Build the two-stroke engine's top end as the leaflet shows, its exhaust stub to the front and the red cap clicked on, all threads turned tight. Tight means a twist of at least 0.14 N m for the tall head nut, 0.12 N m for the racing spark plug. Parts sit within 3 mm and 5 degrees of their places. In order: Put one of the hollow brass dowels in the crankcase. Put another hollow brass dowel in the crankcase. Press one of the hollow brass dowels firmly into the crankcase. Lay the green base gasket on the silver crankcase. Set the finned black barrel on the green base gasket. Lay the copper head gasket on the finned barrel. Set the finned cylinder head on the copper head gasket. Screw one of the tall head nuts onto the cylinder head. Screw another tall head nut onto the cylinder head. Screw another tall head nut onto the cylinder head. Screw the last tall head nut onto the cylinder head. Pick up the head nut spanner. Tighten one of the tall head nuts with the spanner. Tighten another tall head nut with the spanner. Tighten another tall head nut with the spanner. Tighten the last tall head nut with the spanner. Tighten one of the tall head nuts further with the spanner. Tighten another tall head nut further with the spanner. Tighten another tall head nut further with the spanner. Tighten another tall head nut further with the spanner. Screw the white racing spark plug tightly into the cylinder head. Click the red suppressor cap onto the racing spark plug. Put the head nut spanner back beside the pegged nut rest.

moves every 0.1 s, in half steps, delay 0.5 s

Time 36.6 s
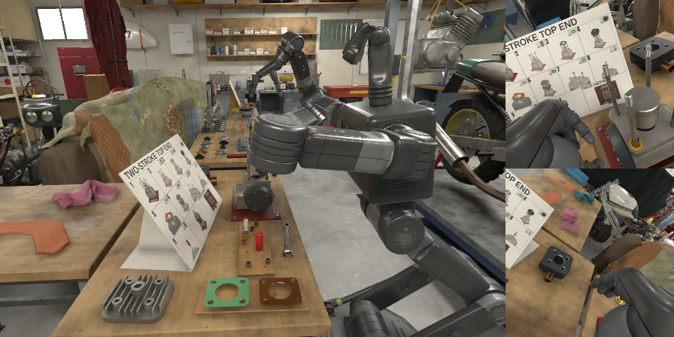C520 R512531564500600500400500503096t515488623i521606624m504606625r487607622l472604602e567542602 L511584473499595530600500503011t515472624i515435625m506457574r490460566l479461560e512536385

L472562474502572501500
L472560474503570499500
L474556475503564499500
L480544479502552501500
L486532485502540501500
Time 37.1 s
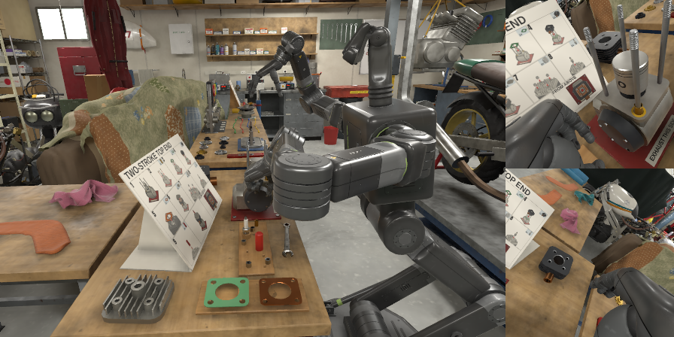C520 R512531563500600500400500503096t515488623i521606624m504606625r487607622l472604602e567542602 L506597467514595527589499454013t515473624i515434625m506457574r490460566l479461560e521549364

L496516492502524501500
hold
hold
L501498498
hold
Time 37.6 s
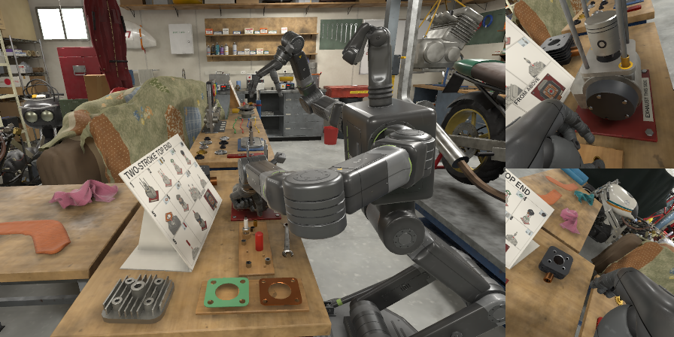C520 R512531564500600500400500503096t515488623i521606624m504606625r487607622l472604602e567542602 L500610461526595517556500417013t515473624i515434625m506457574r490460566l479461560e526554359

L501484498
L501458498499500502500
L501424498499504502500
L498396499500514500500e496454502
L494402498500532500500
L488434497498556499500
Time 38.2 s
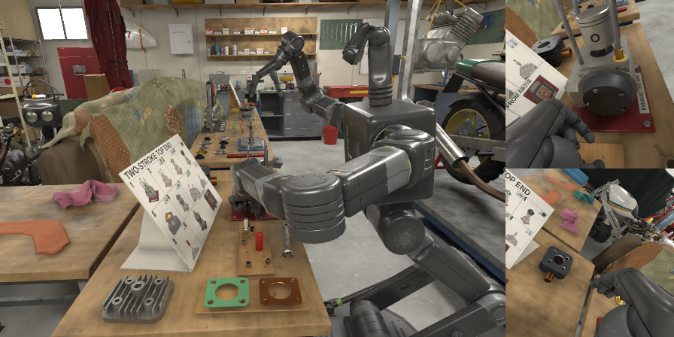C520 R512531564500600500400500503096t515488623i521606624m504606625r487607622l472604602e567542602 L500612461527595516549500413013t515473624i515434625m506457574r490460566l479461560e526556359

L486472495498572499500
L485492494500578500500
L485502494500580500500
L486512493500580500500e457514577
L487538494500568500500e465518568
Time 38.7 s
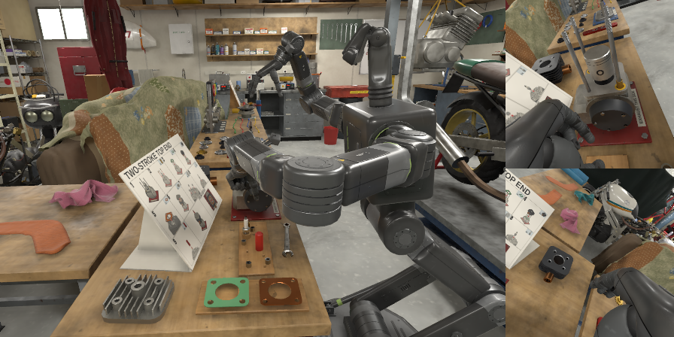C520 R512531563500600500400500503096t515488623i521606624m504606625r487607622l472604602e566543602 L499594460528595512538500407013t515473624i515434625m506457574r490460566l479461560e525549360

L492578494500546500500e480534547
L499600494499524502500
L501590496
L501558496
hold
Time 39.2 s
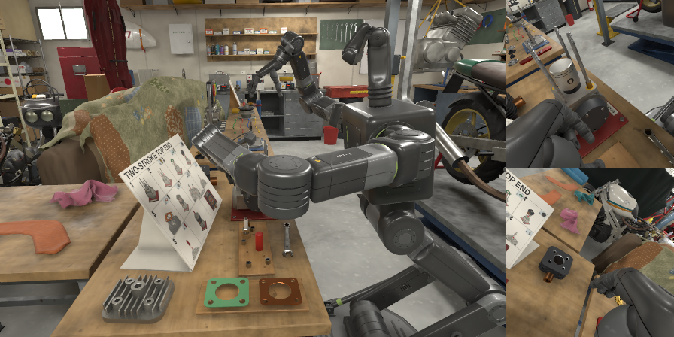C520 R512531564500600500400500503096t515488623i521606624m504606625r487607622l472604602e566543602 L495593459530595492475499403013t515473624i515434625m506457574r490460566l479461560e515553374

hold
hold
L501498498
L501502498
L503514499503500499500
